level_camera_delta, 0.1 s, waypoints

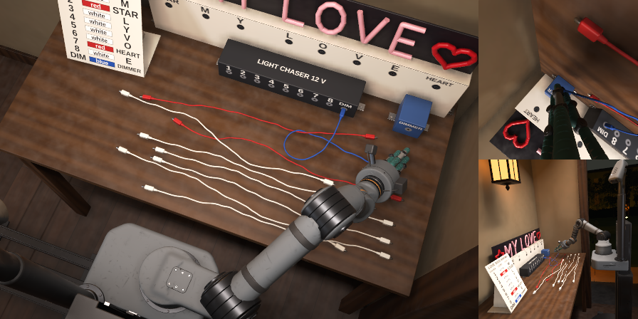R 447 1447 575, 59 50 63, -34 87 -37, 16. Base. Camera 1522, -1 93 36, 100 1 0

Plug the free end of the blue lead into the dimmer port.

R510510525500468500493 B500501500
